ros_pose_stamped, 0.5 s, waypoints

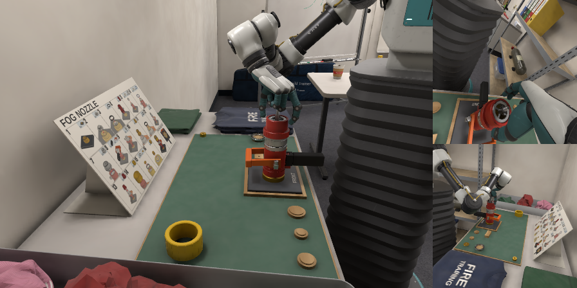R 362 -259 223, 0 0 -100, -3 100 0, 72, tips 15 3 125, 24 90 126, 6 90 126, -10 41 63, -22 39 58. Base. Camera 1064 76 490, -72 -56 -42, -61 79 -2
pose: {position: {x: 0.3623, y: -0.2588, z: 0.2226}, orientation: {x: -0.014, y: 1.000, z: 0.001, w: 0.002}}
gripper: {position: 0.0716}
thumb: {thumb_x: 0.0150, thumb_y: 0.0033, thumb_z: 0.1246}
index: {index_x: 0.0242, index_y: 0.0896, index_z: 0.1257}
middle: {middle_x: 0.0064, middle_y: 0.0902, middle_z: 0.1257}
ring: {ring_x: -0.0103, ring_y: 0.0412, ring_z: 0.0633}
little: {little_x: -0.0219, little_y: 0.0388, little_z: 0.0576}
base: {forward: 0.0000, left: 0.0000, turn_left: 0.000}

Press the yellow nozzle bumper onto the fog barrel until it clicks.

pose: {position: {x: 0.4221, y: -0.2553, z: 0.2271}, orientation: {x: 0.096, y: 0.995, z: 0.004, w: 0.000}}
gripper: {position: 0.0960}
thumb: {thumb_x: 0.0150, thumb_y: -0.0107, thumb_z: 0.1236}
index: {index_x: 0.0242, index_y: 0.1036, index_z: 0.1247}
middle: {middle_x: 0.0064, middle_y: 0.1042, middle_z: 0.1257}
ring: {ring_x: -0.0103, ring_y: 0.0403, ring_z: 0.0660}
little: {little_x: -0.0209, little_y: 0.0395, little_z: 0.0596}
